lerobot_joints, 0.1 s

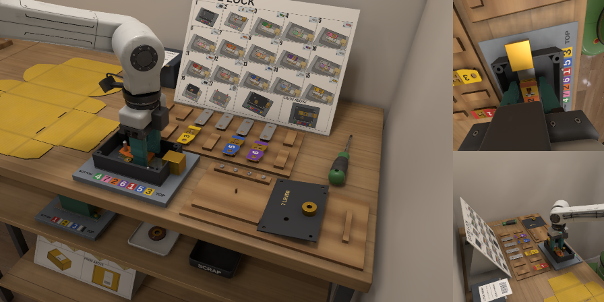R joints -76 64 117 104 -55 -75 46, 660 90 892, 1 3 -100, -100 -7 -1, 42. Torso joints 609. Base. Camera 155 -299 1368, 74 31 -60, 41 -91 4
{"j1.pos": -75.9, "j2.pos": 63.6, "j3.pos": 116.6, "j4.pos": 104.3, "j5.pos": -55.0, "j6.pos": -74.6, "j7.pos": 45.9, "grip.pos": 45, "t1.pos": 608.8, "forward.pos": 0.0, "left.pos": 0.0, "turn_left.pos": 0.0}

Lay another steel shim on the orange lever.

{"j1.pos": -76.0, "j2.pos": 64.1, "j3.pos": 116.3, "j4.pos": 105.0, "j5.pos": -55.4, "j6.pos": -75.1, "j7.pos": 45.7, "grip.pos": 44, "t1.pos": 609.0, "forward.pos": 0.0, "left.pos": 0.0, "turn_left.pos": 0.0}
